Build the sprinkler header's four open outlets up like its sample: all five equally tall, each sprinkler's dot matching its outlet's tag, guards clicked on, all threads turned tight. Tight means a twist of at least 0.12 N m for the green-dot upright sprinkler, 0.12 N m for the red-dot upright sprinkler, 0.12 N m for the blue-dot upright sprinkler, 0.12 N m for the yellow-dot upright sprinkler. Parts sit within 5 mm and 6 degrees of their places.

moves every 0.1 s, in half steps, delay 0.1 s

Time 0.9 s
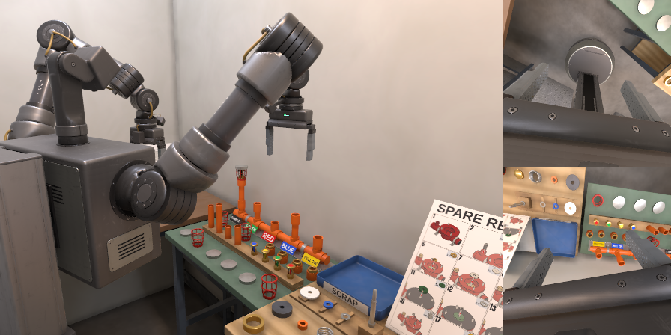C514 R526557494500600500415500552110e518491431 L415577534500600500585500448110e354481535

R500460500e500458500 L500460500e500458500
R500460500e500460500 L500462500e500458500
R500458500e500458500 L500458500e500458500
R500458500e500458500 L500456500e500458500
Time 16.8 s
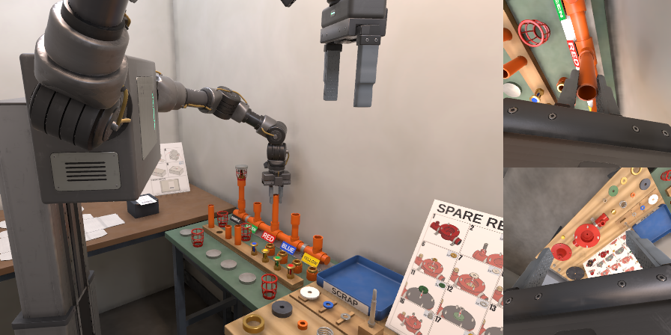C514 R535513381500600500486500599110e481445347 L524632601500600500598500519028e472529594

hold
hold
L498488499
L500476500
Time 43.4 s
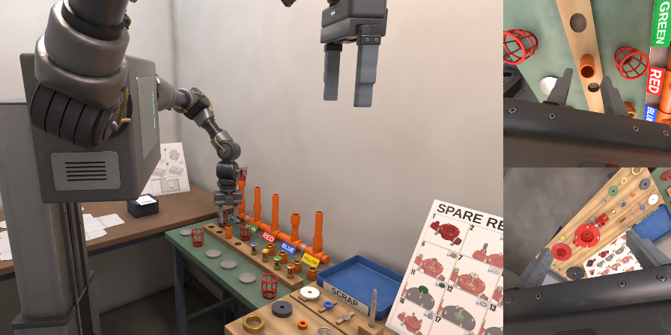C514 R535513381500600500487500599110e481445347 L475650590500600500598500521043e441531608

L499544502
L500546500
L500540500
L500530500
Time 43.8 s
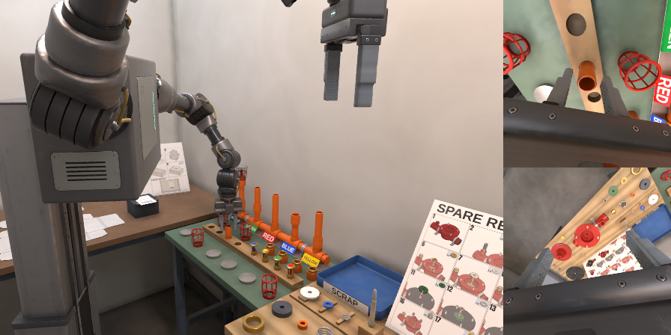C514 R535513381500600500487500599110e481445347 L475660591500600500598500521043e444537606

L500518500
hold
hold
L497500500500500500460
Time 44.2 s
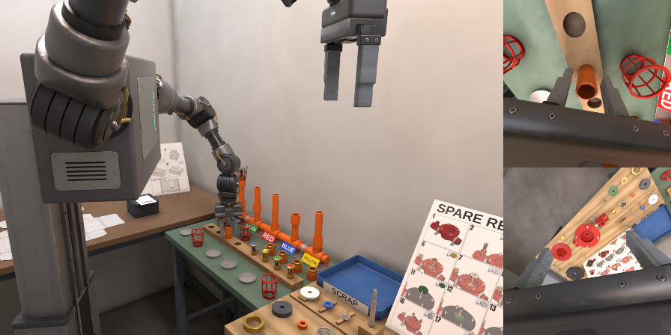C514 R535513381500600500487500599110e481445347 L475663591500600500598500521043e446540605

L497500500500500500460
L500500500500500500463
hold
hold
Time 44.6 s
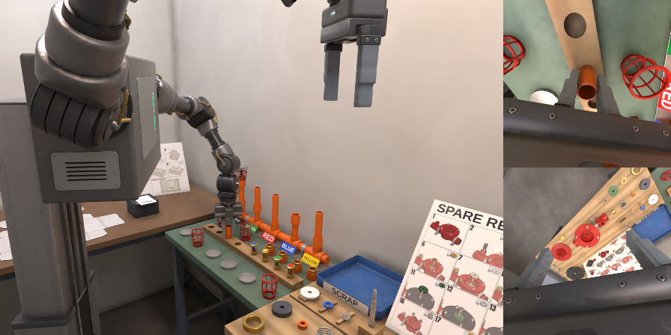C514 R535513381500600500486500599110e481445347 L475663591500600500598500521026e446540605

hold
L498488499
L498476499
L502466501
L507458500
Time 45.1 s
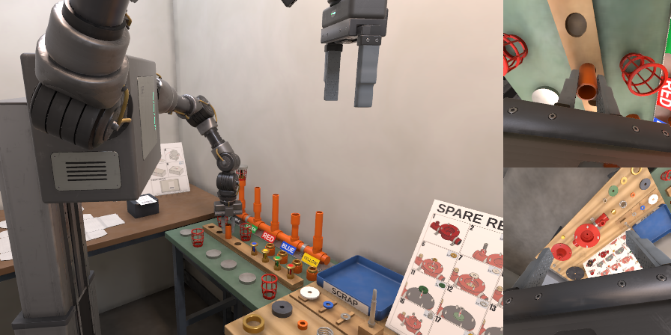C514 R535513381500600500486500599110e481445347 L475661591500600500598500521026e445538606

L524452495500502500500
L543446490500504500500
L562440487502506501500
L576436485502506501500e544468491
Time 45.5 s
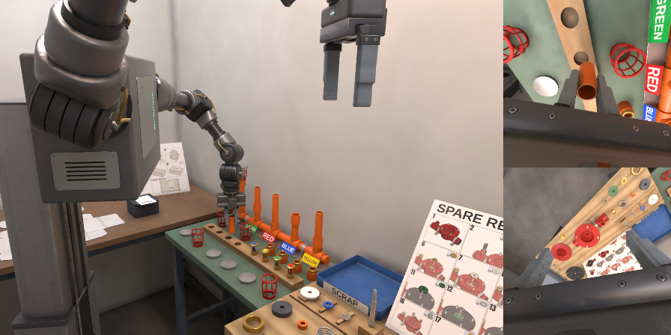C514 R534513381500600500487500599110e481445347 L480650590500600500598500519026e444533607

L583436482500506500500e550468487
L582436484500506500500e549470484
L582436484500506500500
L583436482500506500500
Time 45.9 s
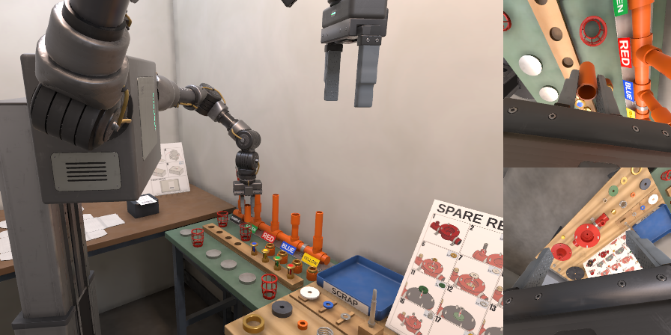C514 R535513381500600500487500599110e481445347 L497636586500600500599500515026e454526605

L583438482502506501500
L586438482500506500500
L586438482500506500500
L585438484500508500500
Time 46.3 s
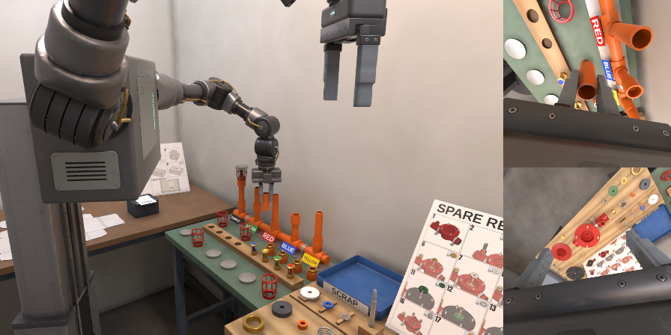C514 R535513381500600500486500599110e481445347 L515623583500600500599500510026e466520599

L580442483500506500500
L578446483500506500500
L565458486
L553470490500504500500
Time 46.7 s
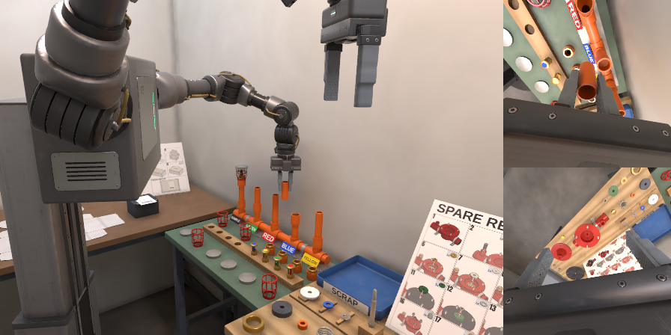C514 R535513381500600500486500599110e481445347 L533610579500600500600500505026e479514590

L538486493
L522496497501502498500
L508502499
hold
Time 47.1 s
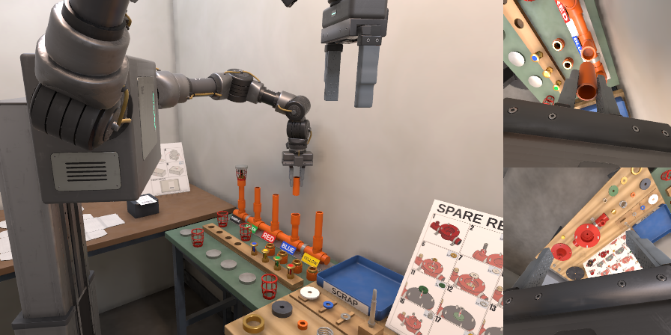C514 R535513381500600500486500599110e481445347 L542606577500600500600500503026e486513583

hold
hold
L500510500
L500524500
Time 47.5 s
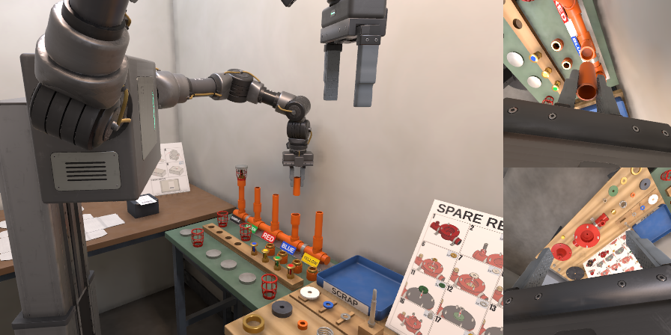C514 R535513381500600500486500599110e481445347 L542606577500600500600500503026e486513583

L500544500
L499560502
L499564502500500500500
L499560502
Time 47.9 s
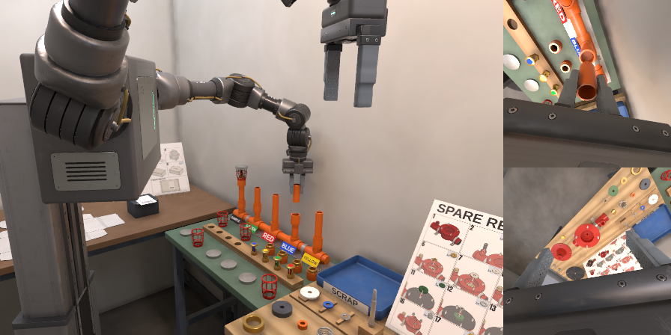C514 R535513381500600500487500599110e481445347 L542615577500600500600500503026e487519582

L500550500
L500542500
L500534500
L500530500
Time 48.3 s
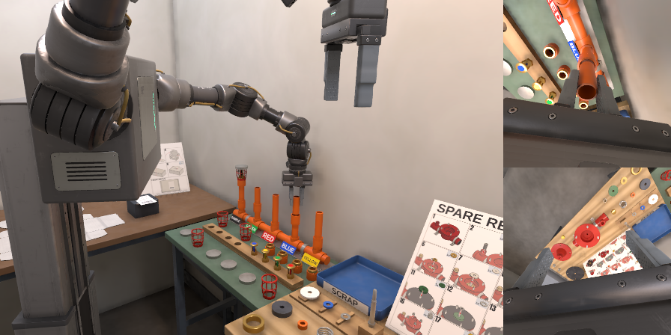C514 R535513381500600500487500599110e481445347 L542627577500600500600500503026e489526579

L498524499
L500518500
hold
L498502499
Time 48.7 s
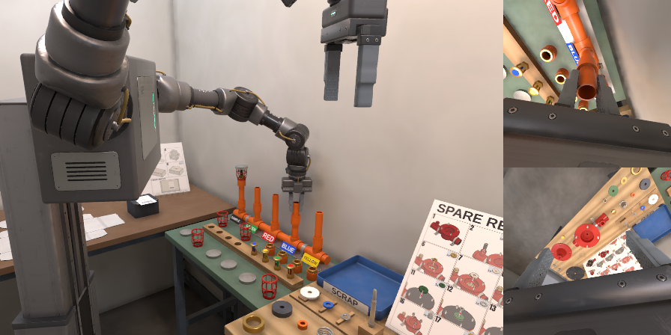C514 R535513381500600500486500599110e481445347 L542632577500600500600500503026e489530578

hold
hold
L498502499499500502514
hold
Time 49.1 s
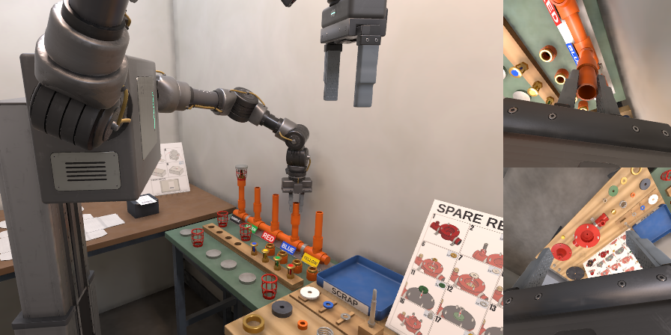C514 R535513381500600500486500599110e481445347 L542632577500600500600499503026e489530578

hold
hold
L500496500
L500488500
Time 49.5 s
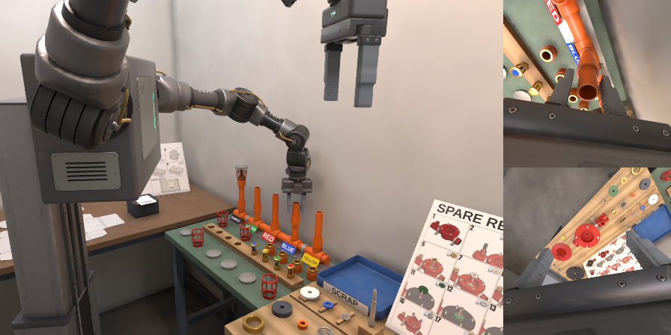C514 R535513381500600500487500599110e481445347 L542632577500600500600500503040e490530578

L500474500
L500454500
L498440499
L490448490500492500500
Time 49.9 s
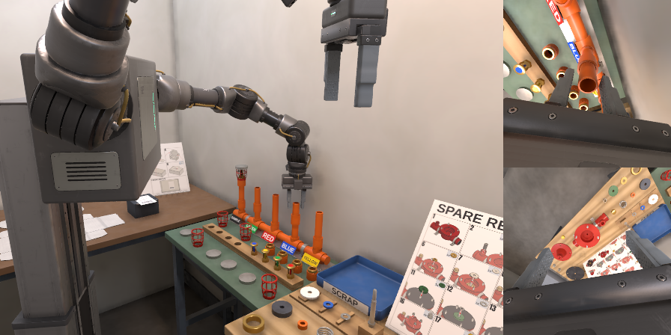C514 R535513381500600500487500599110e481445347 L542627577500600500600500503040e489526579

L481466478500482500503
L467492460500472500500
L452514447500466500500e482506521
L447530440500464500500
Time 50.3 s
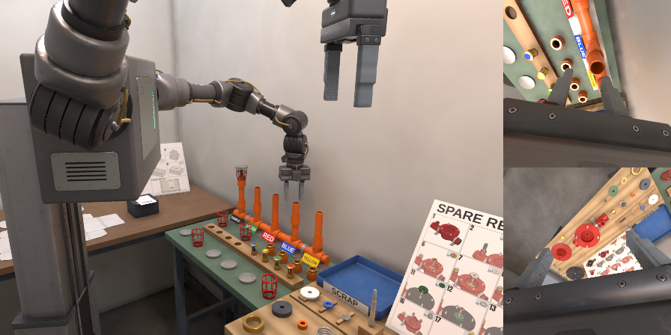C514 R535513381500600500487500599110e481445347 L538619572500600500599500515043e485521584

L449536442500464500500
L449540442499462502500
L450544443499462502503
L450548443500462500500
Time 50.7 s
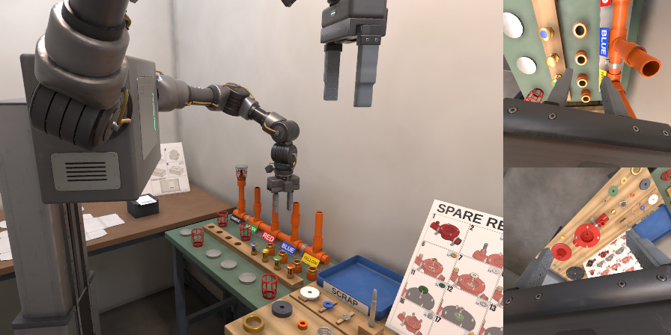C514 R535513381500600500487500599110e481445347 L527627560500600501591500542043e482526587

L454550448500464500500
L456556452498464499500
L461562458498464499500
L471562468500466500500
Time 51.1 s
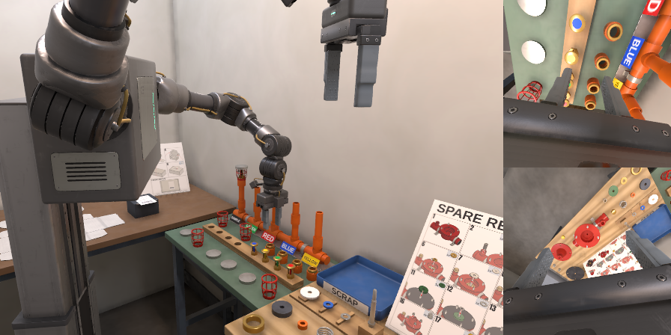C514 R535513381500600500486500599110e481445347 L516638548500600500576500565046e481536585

L483556480500472500500
L493542490500482500500
L497524498500490500500
L500510500
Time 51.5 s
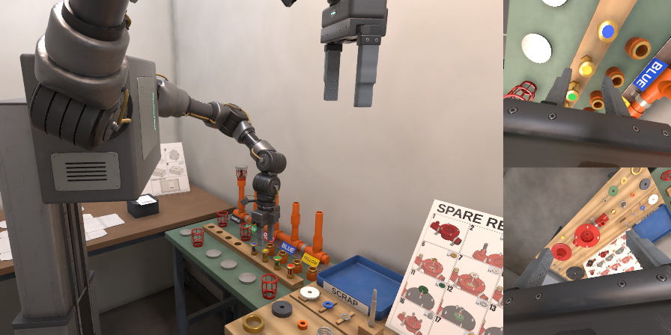C514 R535513381500600500486500599110e481445347 L512650544500600500561500579046e481545582

L500502500500498500500
hold
hold
L500508500
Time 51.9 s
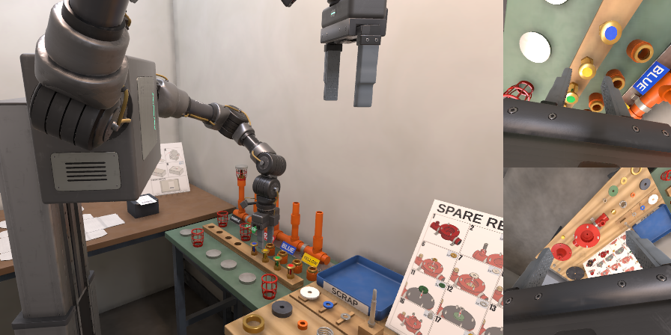C514 R535513381500600500486500599110e481445347 L512651544500600500559500581046e481546582

L500518500498500499500
L498534499
L500544500
L500546500
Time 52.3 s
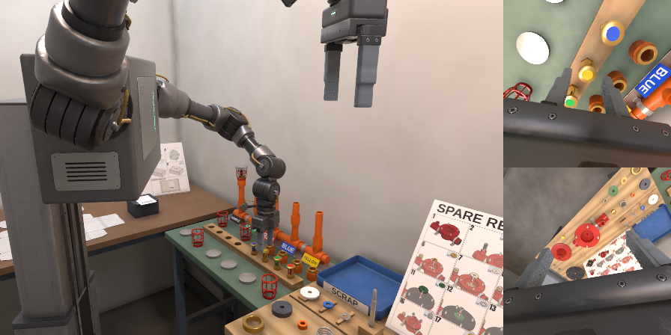C514 R535513381500600500486500599110e481445347 L512655543500600500559500581046e480548581

L500542500
L500530500
L498518499
L500508500
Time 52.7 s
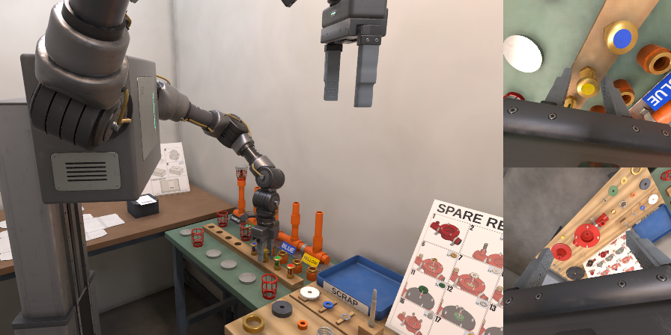C514 R535513381500600500487500599110e481445347 L512664543500600500559500581046e480554578

hold
hold
L500498500500500500460
L500500500500500500460
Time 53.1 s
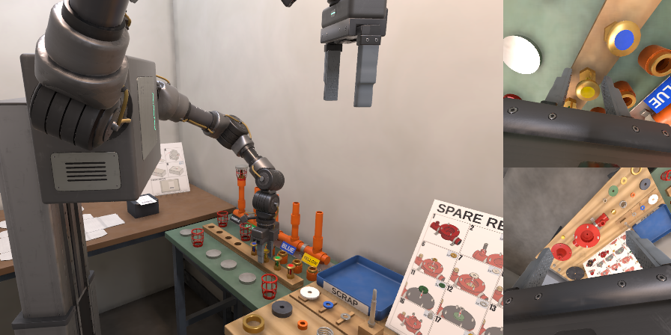C514 R535513381500600500486500599110e481445347 L512665543500600500559500581046e480555577

L500500500500500500460
L498500499500500500467
hold
hold
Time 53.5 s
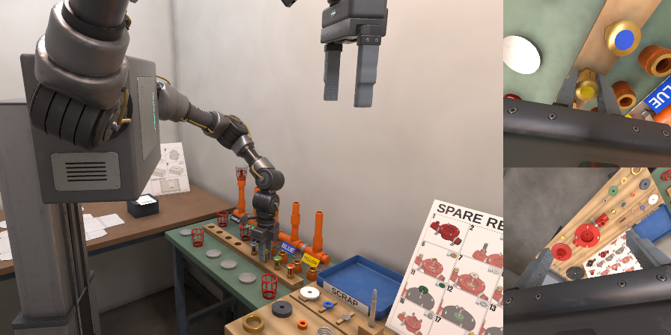C514 R535513381500600500486500599110e481445347 L512665543500600500559500581029e480555577

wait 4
L500488500
L500476500
L500472500500494500500
L500474500500486500500e502484507
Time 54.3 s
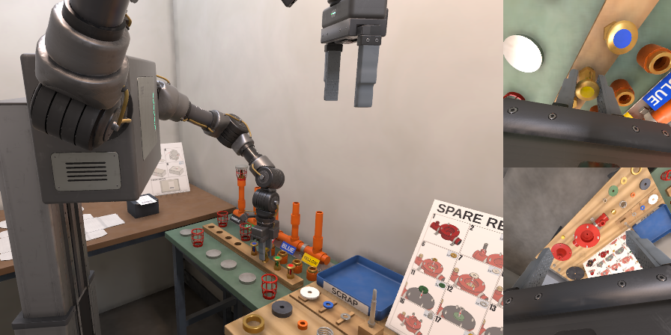C514 R535513381500600500487500599110e481445347 L512663543500600500559500581029e480553578

L502480501500476500500e504484505
L503484502500468500500e498494506
L505486504500464500500e495498506
L506486505500462500500
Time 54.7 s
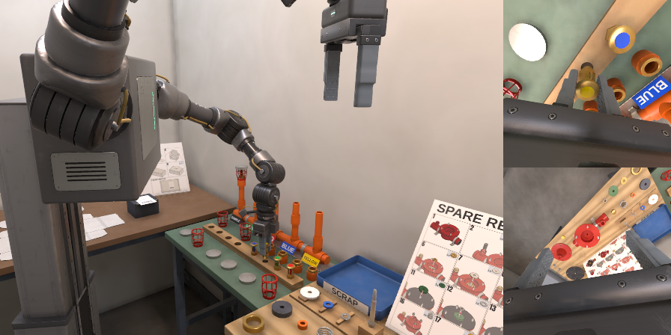C514 R535513381500600500486500599110e481445347 L512658544500600500544500590029e480551580

L508488506500462500500
L508490506500462500500
L511492506500462500500
L511492506500462500500
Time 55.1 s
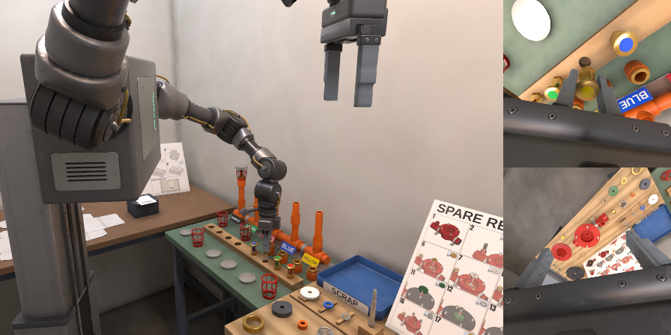C514 R535513381500600500487500599110e481445347 L514656545500600500517500598029e479550581

L510494507500462500500
L511494508500462500500
L511494508500462500500
L511494506500462500500
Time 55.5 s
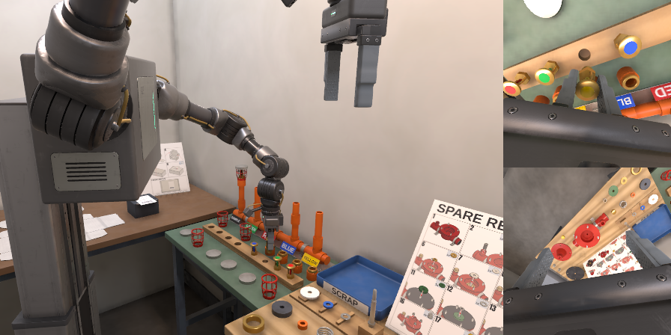C514 R535513381500600500486500599110e481445347 L516654546500600500488500599029e479551581

L512496507500462500500
L512496507500464500500
L512496507500464500500
L512496507500462500500
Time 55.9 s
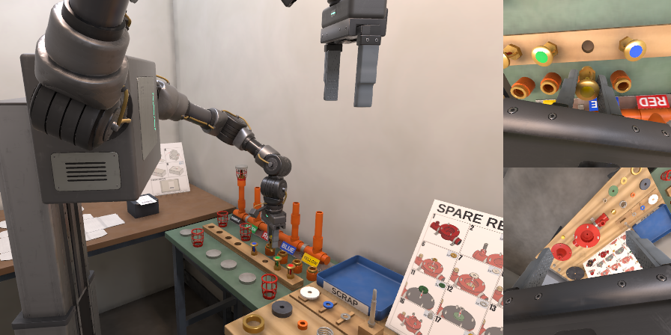C514 R535513381500600500487500599110e481445347 L519653548500600500460500592029e479552581

L511498508500462500500
L511498508500462500500
L511496508500462500500
L512496507500462500500
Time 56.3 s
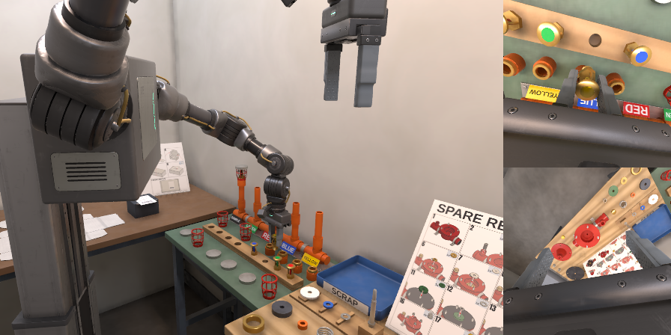C514 R535513381500600500487500599110e481445347 L522653550500600500436500577029e479553580

L512498507500462500500
L511498508500462500500
L511498508500462500500
L512498507500462500500
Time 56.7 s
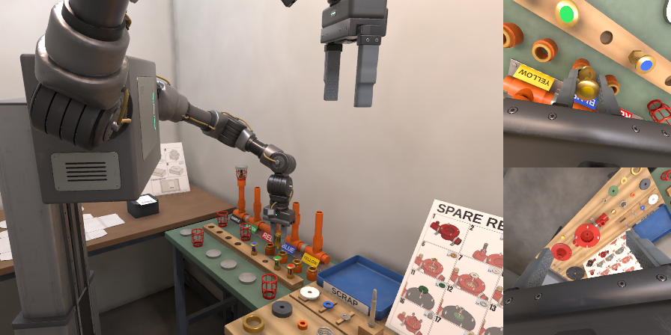C514 R535513381500600500486500599110e481445347 L524652551500600500416500555029e479554579

L512500507500462500500
L512500507500464500500
L511498508500468500500
L510498507500474500500
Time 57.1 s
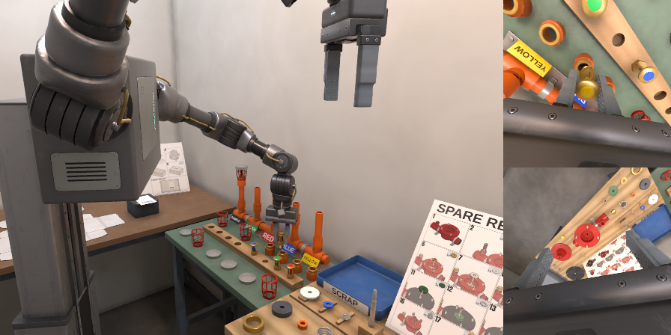C514 R535513381500600500487500599110e481445347 L527652553500600500404500529029e479555578

L505500504500486500500
hold
hold
R502504491503494500460 L500498500500484500500
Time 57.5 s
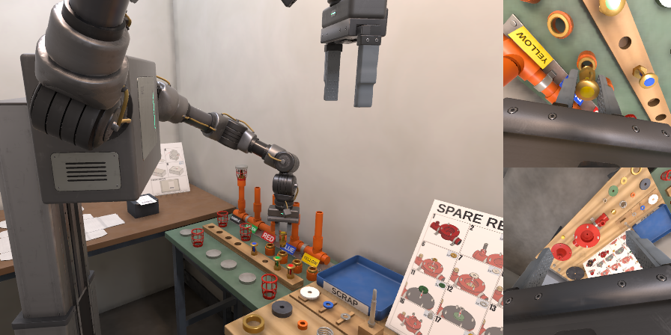C514 R535513381500600500487500599110e481445347 L528652554500600499402500517029e480556577

R504508481504488498460e489502484 L500498500500464500500
R507512468507482498460e481502478 L498500499500444500500
R510516457508478496460e478504473 L498500499500426500500
R510522450509472494472e475508464 L498498499500408500500e494510498
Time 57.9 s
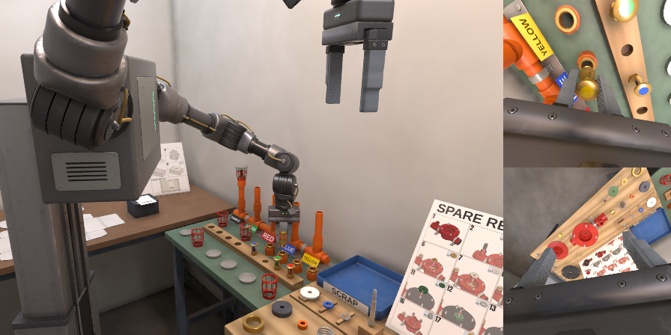C514 R536515377501600503478497598094e479445344 L528652554500600499400500493029e479557577

R509526444510468493500 L500498500500396500500
R509530444512466491500 L500500500500392500500
R509534444512466491500 L500500500500392500500
R507536448512466491500 L498500499500390500500
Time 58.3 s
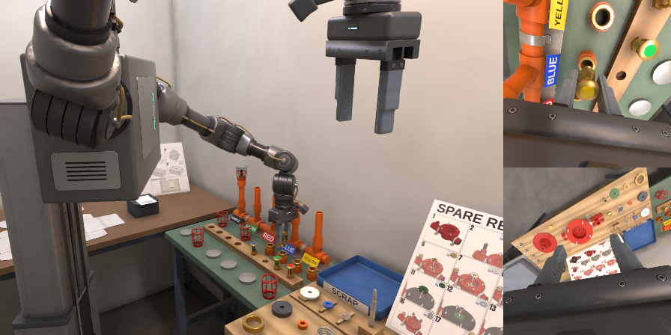C514 R538520366504599512456491590066e475449335 L528652554500600500432500427029e477560577

R503536452511466488500 L498500499499392502500e500506497
R501540456510466487500 L500500500499402502500
R500542457510466487500 L502498501500416500500e503498500
R501544458510466487500 L500498500500436500500e503494502
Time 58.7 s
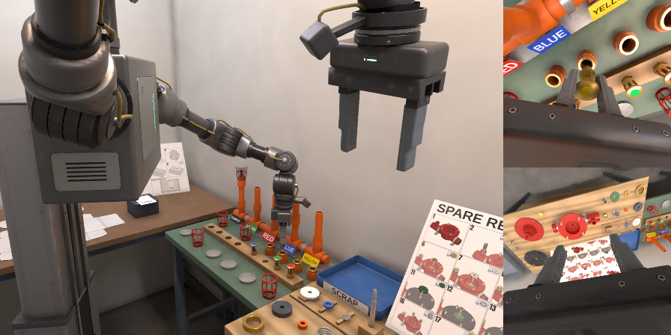C514 R539528355507597522434489574066e471458324 L528652554500600500503500400029e476563576

R499546462511468486500 L500500500500454500500
R498548466509468484500 L500506500500466500500
R496550469508468483500 L500512500501470498500
R495550474508468483500 L500516503501470498500
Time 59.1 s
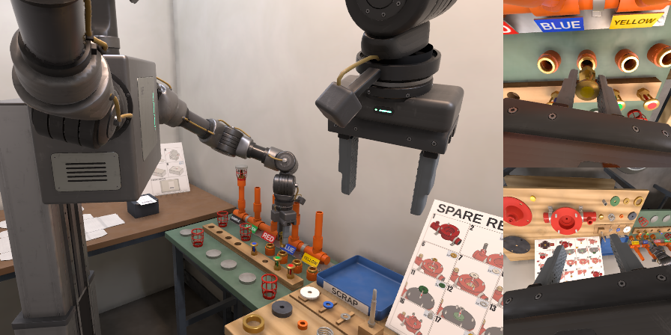C514 R539538347511594531417492555066e467468314 L528653554500600500541500409029e476563576

R494552478509468482500 L500520503500468500500
R494552481509468482500 L500522503500468500500
R493554482509468482500 L500520500500470500500
R494556485507470480500 L501518498500482500500
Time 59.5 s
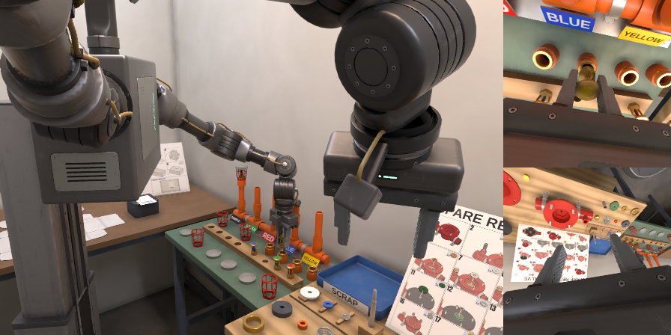C514 R538550342515590541405501532066e463479306 L529657554500600500561500421029e476566574

R492556491506470479500 L500516500
R491556496507470478500 L500514500501514498500
R491556498507472478500 L499514502501530498500
R490556503507472478500 L497514500500550500500
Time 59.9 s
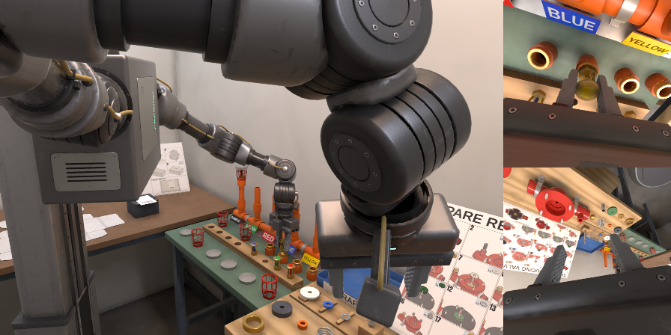C514 R536562340518585549402515510066e460491301 L529660554500600500565500424029e476568572

R494558508507472478500 L497514500499566502500e510488500
R496556512505472476500 L497514500499582502500
R494556515505474476500e482578487 L497514500502592501500
R493554520505474476500e486560489 L497514500502594501500
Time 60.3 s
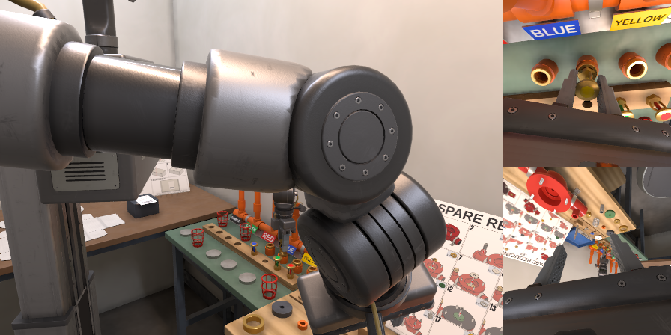C514 R534575340521579558406532491066e457505297 L529660554501600500524500403029e477564573

R493552522505476476500e492520497 L497514500500594503500
R494552525504476475500e497504500 L497514500500594503500
R493552530505476474500e498514499 L497514500502596501500
R492552531505476474500 L497514500502598501500
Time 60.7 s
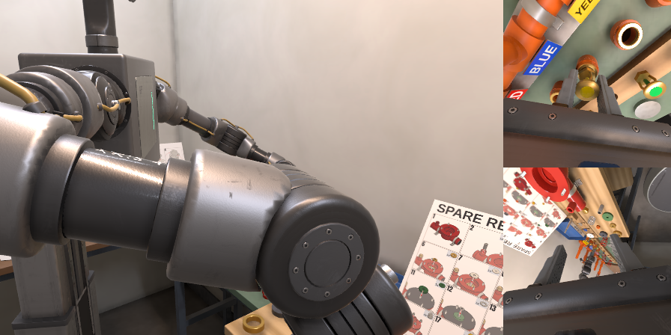C514 R531586345523572565417549475066e455513296 L529660554501600500456500410029e480561574

R493550532504476471500 L497514500502600501500
R492552537504478471500 L497514500502600501500
R490550543503478472500 L497514500502598501500
R491548546504478471500 L497512500503590500500
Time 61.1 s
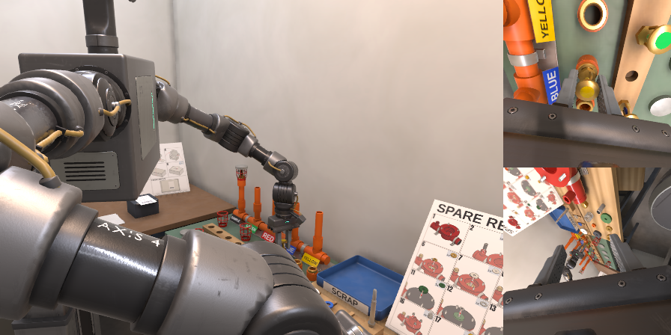C514 R529598352526565572435566464066e455520296 L529660554501600500408500462029e482557574

R490546547503480470500 L497510500502578501500
R490544550503480470500 L497506500502564501500
R489540552503480470500 L497500500500546500500
R486540555503480470500 L497492500500526500500
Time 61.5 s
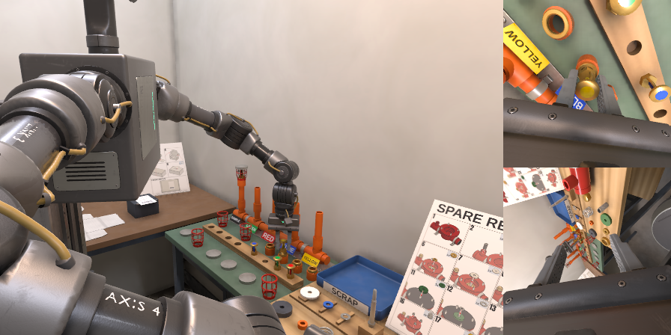C514 R527608362527557578458580457066e454532297 L529660554501600500402500519029e484554574

R484538558503480470500 L498480499500508500500
R486534559502482467500 L492464487500490500500
R484534558502482467500 L480450473500478500500
R483532560502484467500 L470440460500470500500
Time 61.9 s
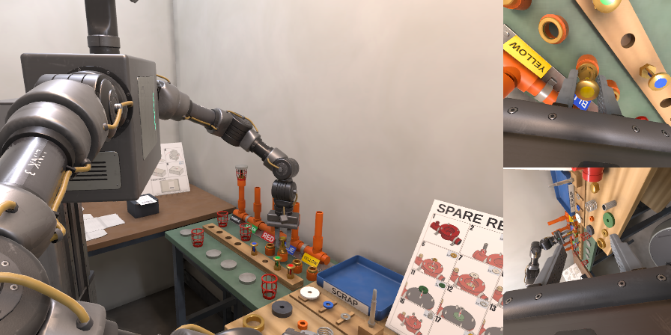C514 R524616375528548583485587454066e454544300 L528656553501600500403501526029e484551576

R483528562502484467500 L466434449500466500500e496474519
R484526565502484467500 L464436445499464502500e504470511
R482524567502484467500 L462436441499462502500e506476505
R481522568502486467500 L460436440499462502500e513470500
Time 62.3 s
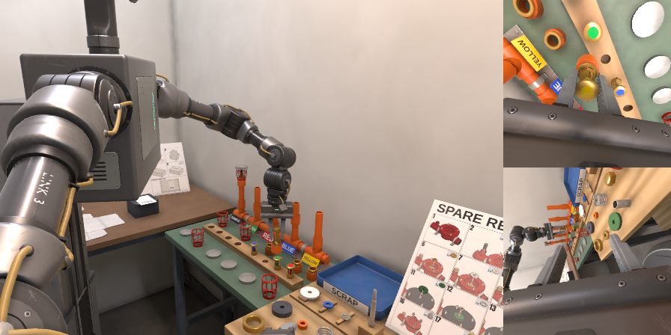C514 R520623388528540587513589455066e453556305 L521643543501600500400501502029e482545580

R481518568504486465500 L462438441499462502500e524456491
R480514570502486464500 L460438440499464502500e535440484
R477514570501486466500 L458438439500464500500e542428474
R477512570501488466500 L458440439499462502500e542428467
